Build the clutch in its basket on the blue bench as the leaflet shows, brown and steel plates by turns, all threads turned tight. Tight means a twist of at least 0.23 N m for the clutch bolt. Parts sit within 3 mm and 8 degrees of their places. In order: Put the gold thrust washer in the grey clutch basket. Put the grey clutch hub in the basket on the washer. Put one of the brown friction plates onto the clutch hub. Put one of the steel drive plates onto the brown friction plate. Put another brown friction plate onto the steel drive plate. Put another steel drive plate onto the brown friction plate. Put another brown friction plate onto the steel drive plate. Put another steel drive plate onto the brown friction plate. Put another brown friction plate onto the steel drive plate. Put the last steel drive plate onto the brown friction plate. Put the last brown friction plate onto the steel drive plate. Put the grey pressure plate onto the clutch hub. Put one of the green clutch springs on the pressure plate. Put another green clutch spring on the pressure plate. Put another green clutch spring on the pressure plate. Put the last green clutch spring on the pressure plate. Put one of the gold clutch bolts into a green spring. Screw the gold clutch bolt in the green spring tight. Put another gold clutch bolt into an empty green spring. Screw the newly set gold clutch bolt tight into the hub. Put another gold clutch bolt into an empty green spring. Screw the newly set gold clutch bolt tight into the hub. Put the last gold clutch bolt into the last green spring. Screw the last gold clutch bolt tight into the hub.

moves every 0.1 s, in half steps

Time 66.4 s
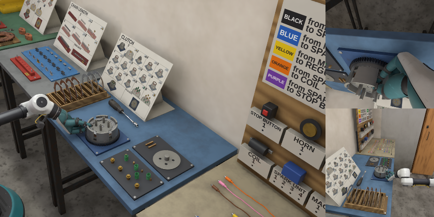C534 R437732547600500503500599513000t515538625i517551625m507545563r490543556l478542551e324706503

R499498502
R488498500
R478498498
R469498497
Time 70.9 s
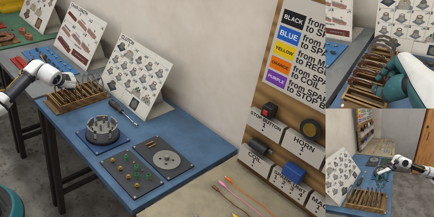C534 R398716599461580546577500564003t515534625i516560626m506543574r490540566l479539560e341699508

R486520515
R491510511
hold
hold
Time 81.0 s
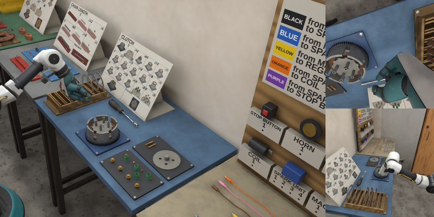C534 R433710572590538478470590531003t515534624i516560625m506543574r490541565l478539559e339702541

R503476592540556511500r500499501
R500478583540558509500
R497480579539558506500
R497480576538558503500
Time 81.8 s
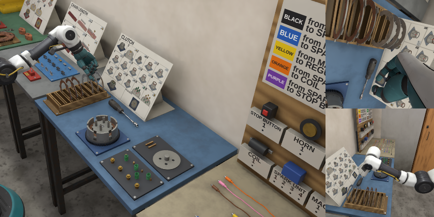C534 R431704604549568446514555582003t515534624i516560625m506544574r490540566l478539559e345683572

R488484556538558507500
R486486555541556510500
R485486550545552512500
R484484547546550513500
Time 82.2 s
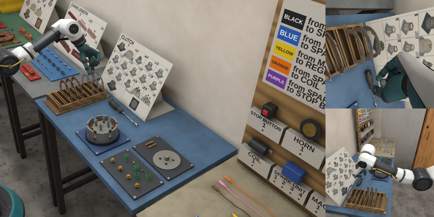C534 R428702616522586453545533583003t515534624i516560625m506544574r490540566l478539559e347676577

R482486543550546515500
R480488539553542517500
R477492535555538518500
R478494531553534517500
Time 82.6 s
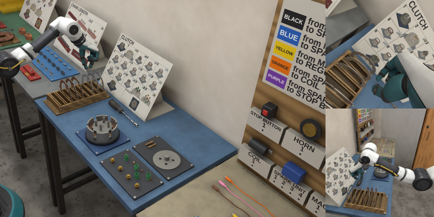C534 R424701626500599485568511573003t515534624i516560625m506544574r490540566l478539559e347679574

R482508524542526512500
R488530516530518509500
R493542507516508505500
R497540501
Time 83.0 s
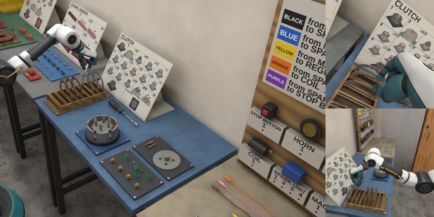C534 R421707631492599509577501564003t515534624i516560625m506544574r490540566l478539559e344686569

R498526499
hold
hold
hold
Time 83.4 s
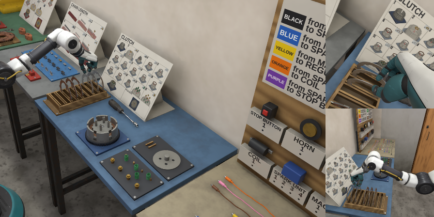C534 R421710630492599509577500564003t515534624i516560625m506544574r490540566l478539559e344687568

hold
hold
R496496500
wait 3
R496510500501502498500
R493524500
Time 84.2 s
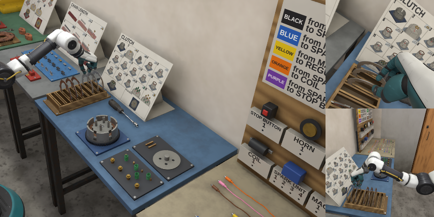C534 R421712630493599509577500564003t515534624i516560625m506544574r490540566l478539559e343687568

R492530502
R496524502
R496516502
hold
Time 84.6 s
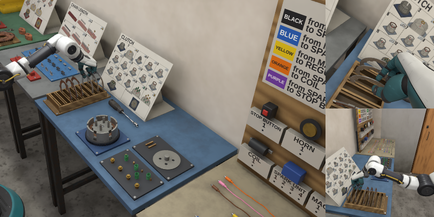C534 R420717631493599509577500564003t515534624i516560625m506544574r490540566l478539559e342689567

hold
Rt500505500i500496500
hold
Rt500505500i501496500
Rt500505500i501496500
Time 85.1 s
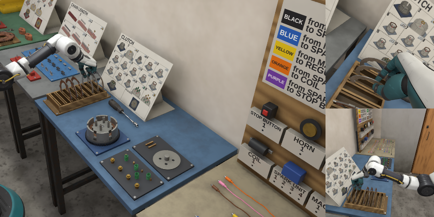C534 R420717631493599509577500564000t515538624i516556625m506544574r490540566l478539559e342689567

Rt500505500i501496500
Ri500495500
Rt500505498i500496498m500500499
Rt501509496i501491496m500500497r500500497l501501498
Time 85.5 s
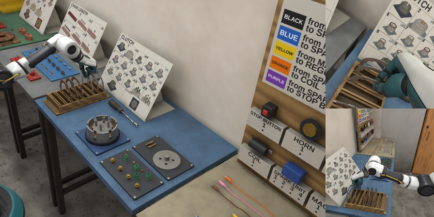C534 R420717631493599509577500564000t515540625i516554626m506544574r490540566l478539559e342689567

Rt501513494i502488494
Rm500500497r500500497l501501497
Rm500500497r500500497
Rt501512496i502489496m500500497l500500498
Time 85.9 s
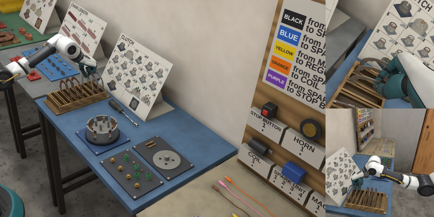C534 R420717631493599509577500564000t515542624i516553625m507544570r490540562l479540556e342689567

Rm500500497r500500497l500500498
R498492499
R498480499m500500497r500501497l500501498
R497462501
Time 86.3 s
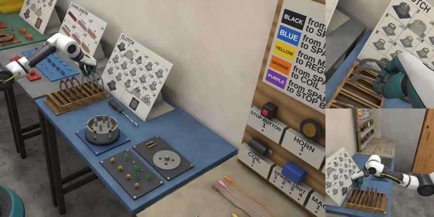C534 R421715631493599509577500564000t515542624i517554625m507544566r490541559l478541553e342689567

R496448500i502488495m500500497r500501498l500501498
R496440500
R497436501m500501498r500501498l500501498
R497430501
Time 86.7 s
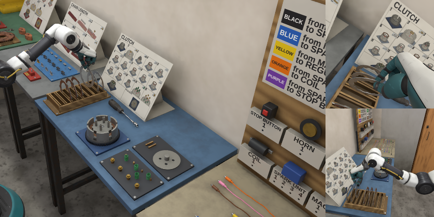C534 R420703631493599509577499564000t515542624i516553625m507545564r490542557l478542551e344686569

R498416499499498502500
R500408496497494501500
R507428485489482502500
R514466478479468503500
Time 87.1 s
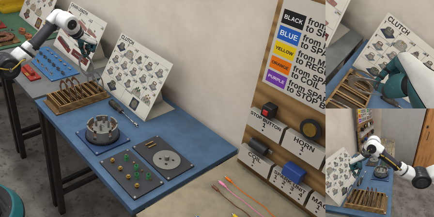C534 R422688628491600503571504570000t515542624i516553625m507545563r490542556l478542551e349678572

R521494471473458504500
R523508467472454503500
R519512467470454502500
R517512466471454501500
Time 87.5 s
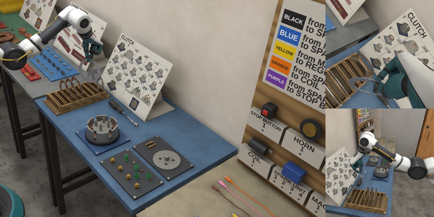C534 R427691621491597479545522587000t515542624i516553625m507545563r490542556l478542551e357667573

R514512466472452499500
R512514463472452499500
R513514461473452497500
R512514458472452496500
